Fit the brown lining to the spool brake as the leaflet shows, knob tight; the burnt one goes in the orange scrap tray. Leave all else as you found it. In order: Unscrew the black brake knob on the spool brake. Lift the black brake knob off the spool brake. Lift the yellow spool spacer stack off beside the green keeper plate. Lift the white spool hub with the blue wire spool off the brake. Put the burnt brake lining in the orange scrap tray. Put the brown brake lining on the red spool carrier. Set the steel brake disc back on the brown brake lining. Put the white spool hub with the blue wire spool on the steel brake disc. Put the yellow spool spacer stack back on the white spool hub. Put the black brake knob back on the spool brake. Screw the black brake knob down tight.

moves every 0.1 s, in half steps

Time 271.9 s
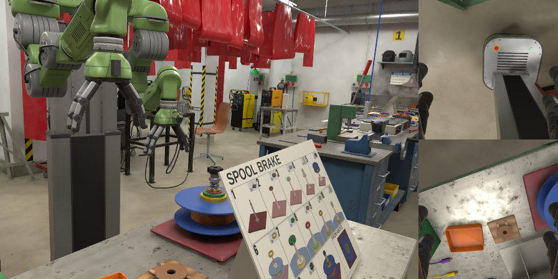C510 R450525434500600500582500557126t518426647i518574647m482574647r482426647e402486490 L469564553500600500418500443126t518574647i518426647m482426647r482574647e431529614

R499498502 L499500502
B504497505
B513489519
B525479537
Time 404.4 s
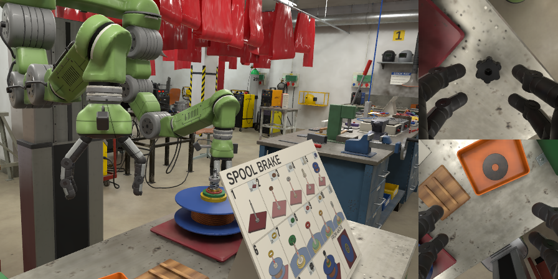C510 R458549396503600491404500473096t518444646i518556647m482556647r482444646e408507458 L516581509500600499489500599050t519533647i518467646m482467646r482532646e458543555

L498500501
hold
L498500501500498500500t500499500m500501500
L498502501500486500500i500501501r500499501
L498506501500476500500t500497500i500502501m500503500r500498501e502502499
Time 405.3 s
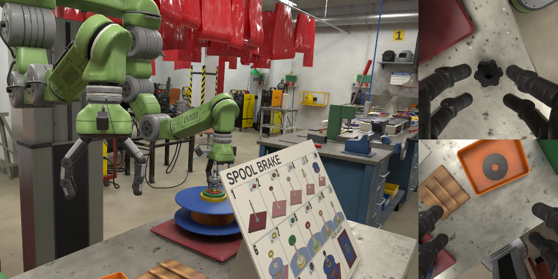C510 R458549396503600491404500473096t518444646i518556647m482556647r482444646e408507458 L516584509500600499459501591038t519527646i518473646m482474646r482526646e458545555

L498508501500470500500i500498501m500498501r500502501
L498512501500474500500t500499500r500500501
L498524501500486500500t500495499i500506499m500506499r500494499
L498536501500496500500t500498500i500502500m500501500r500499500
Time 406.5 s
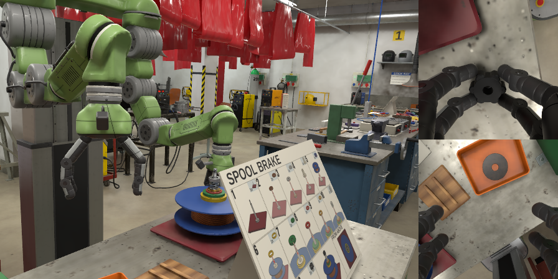C510 R458549396503600491404500473096t518444646i518556647m482556647r482444646e408507458 L516593509500600500446500584021t519517647i518481647m482481647r482518647e457549556

Lt500497498i500504498m500505498r500495498
Lt500492497i500510496m500511496r500489496
L498496501t500491497i500510496m500513496r500488496
L498482501
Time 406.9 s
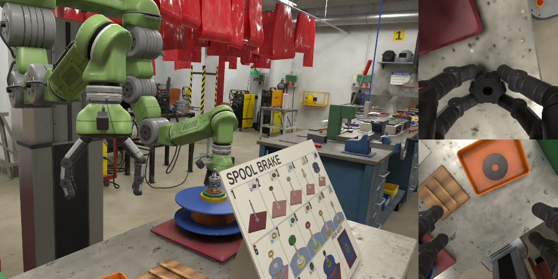C510 R458549396503600491404500473096t518444646i518556647m482556647r482444646e408507458 L516593509500600500446500584019t519516646i518482646m482482646r482517646e457549556

L498462501r500489496
L498436494500498500500i500511496r500488496
L497414482500492500500t500492497i500512496m500513495r500487495
L493410460500480500500t500491496i500513495m500514494r500486494
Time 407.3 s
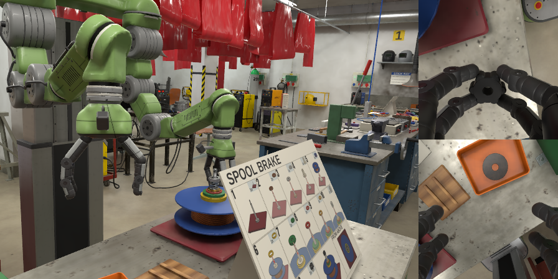C510 R458549396503600491404500473096t518444646i518556647m482556647r482444646e408507458 L516578506501600499443501582018t519516646i518482646m482482646r482517646e459544554

L492416439500468500500t500490496i500515495m500516494r500484494
L490420428500462500500i500515494
L490420425498460501500r500484494
L488420427498462501500
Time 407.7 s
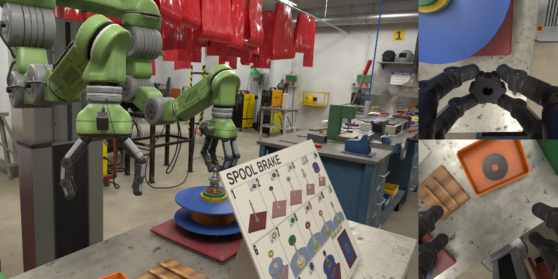C510 R458549396503600491404500473096t518444646i518556647m482556647r482444646e408507458 L514561490500600500422500563017t519516646i518483646m482483646r482517646e464529545

L488422427500462500500
L488428427500462500500
L490438425497464500500
L488460417497464500500
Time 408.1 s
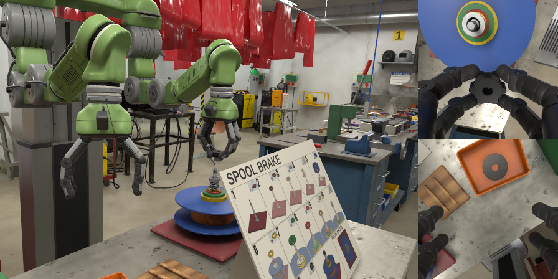C510 R458549396503600491404500473096t518444646i518556647m482556647r482444646e408507458 L512548476500600500409500542017t519516646i518483646m482483646r482517646e468513533

L488482412497466500500
L490494428498474501500
L493498453497482500500
L496500478497490500500
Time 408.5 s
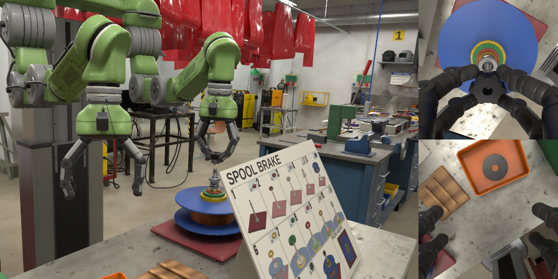C510 R458549396503600491404500473096t518444646i518556647m482556647r482444646e408507458 L510546459500600500402500522017t519516646i518483646m482483646r482517646e471510521

hold
hold
hold
L499506506
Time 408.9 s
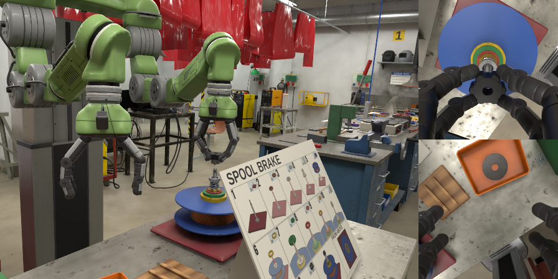C510 R458549396503600491404500473096t518444646i518556647m482556647r482444646e408507458 L510546459500600500402500521017t519516646i518483646m482483646r482517646e471511521

L499512506
L500514503
L500514503
L498512504
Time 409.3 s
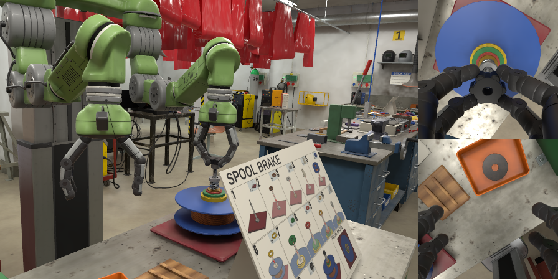C510 R458549396503600491404500473096t518444647i518556647m482556647r482444646e408507458 L510549459500600500402500521017t519516646i518483646m482483646r482517646e471514521

L498510504
hold
hold
hold
L498504504t499488495i500517493m500518492r500481492
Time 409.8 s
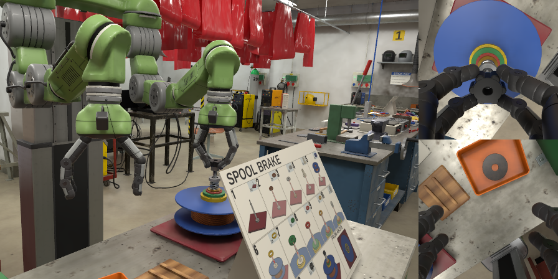C510 R458549396503600491404500473096t518444647i518556647m482556647r482444646e408507458 L510550459500600500402500521017t519516646i518483646m482483646r482517646e471515521

L498510504m500519492
L500512503i500518493
L500510503500506500500
L498506504500538500500
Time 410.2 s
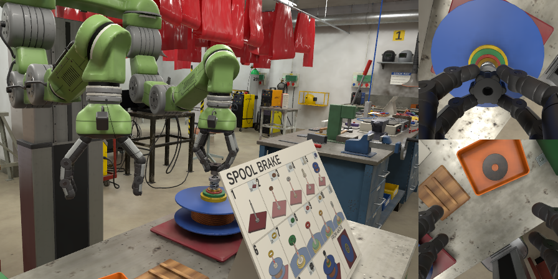C510 R458549396503600491404500473096t518444646i518556647m482556647r482444646e408507458 L510553460500600500404500526017t519515646i518483646m482483646r482517646e471517521

L498500504500574500500
L498498504500598500500
L500498503499606498500
L500498503499608498500
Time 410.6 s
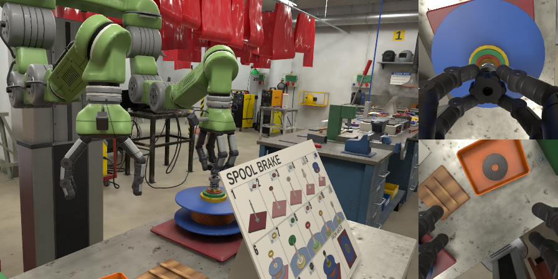C510 R458549396503600491404500473096t518444646i518556647m482556647r482444646e408507458 L510553460500600499445501584017t519515646i518483646m482483646r482517646e470515522

L500498503500610500500
L500498503500610500500
L500498503500610500500
L500498503502610499500
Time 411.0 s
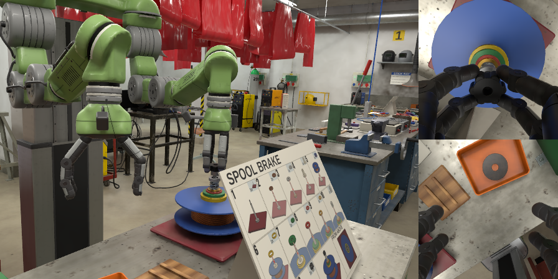C510 R458549396503600491404500473096t518444646i518556647m482556647r482444646e408507458 L510553460500600500524500597017t519515646i518483646m482483646r482517646e470511523

L498498501502610499500
L497498502500610500500
L497498502500610500500
L498498501500608500500
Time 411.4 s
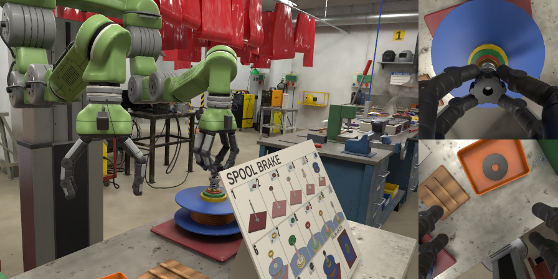C510 R458549396503600491404500473096t518444646i518556647m482556647r482444646e408507458 L510553460500600500582500558017t519516646i518483646m482483646r482517646e469507524

L497498502500610500500
L497498502500610500500
L497498502500610500500
L497498502500610500500
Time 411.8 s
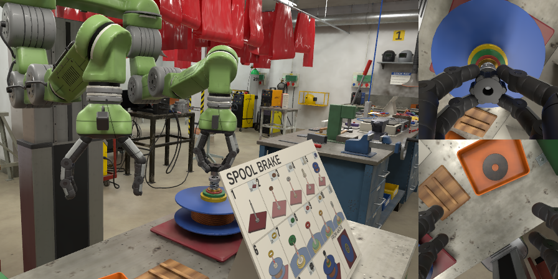C510 R458549396503600491404500473096t518444646i518556647m482556647r482444646e408507458 L510553460500600500598500480017t519516646i518483646m482483646r482517646e469503525

L497498502500610500500e502490499
L497498502500610500500e500500497
L497498502500610500500e500502497
L497498502500610500500e500502497
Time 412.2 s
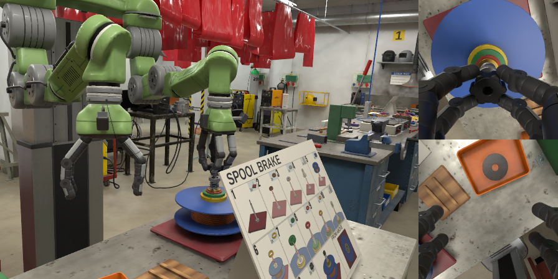C510 R458549396503600491404500473096t518444647i518556647m482556647r482444646e408507458 L510553460500600500543500410017t519516646i518483646m482483646r482517646e469502525

L497498502500608500500e500502497
L498498504500608500500e502502499
L498498504500610500500
L498498504500610500500
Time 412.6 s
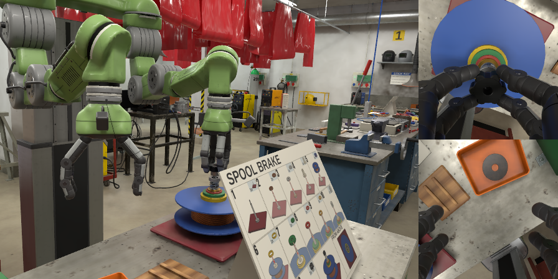C510 R458549396503600491404500473096t518444647i518556647m482556647r482444646e408507458 L510553459500600500464500407017t519516646i518483646m482483646r482517646e469502525

L496498505499610498500t500491497i500513495m500513495r500485494
L498498504499610498500t500497499i500505498m500505498r500495498
L498498504500608500500t500501500i500499500m500499500r500501500
L498498504500594500500t500501500m500499500r500501500
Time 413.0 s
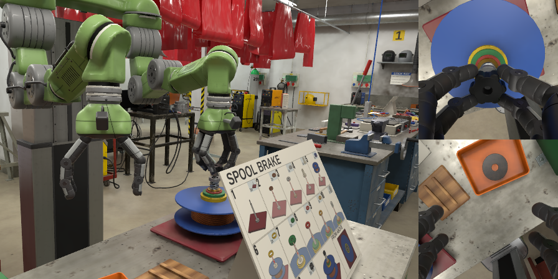C510 R458549396503600491404500473096t518444646i518556647m482556647r482444646e408507458 L510553460500600500412500453019t519516646i518481646m482482646r482518646e468498525

L498500504500578500500t500502500i500499500m500498500r500501500
L500500503500556500500t500503500i500499500m500498500r500502500
L500498503500534500500t500506500i500496500m500494500r500505500
L500498503500506500500t499507500i500494500m500494500r500507500
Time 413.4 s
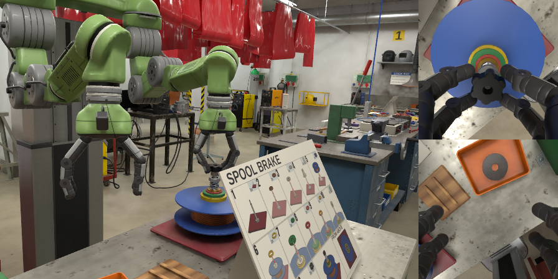C510 R458549396503600491404500473096t518444646i518556647m482556647r482444646e408507458 L510553460500600499400500495029t519521646i518477646m482478646r482522646e468496526

L500498503500480500500r500505500
L498500504500454500500i500498500
L498500504500432500500t500501500m500498500
L500498503500410500500
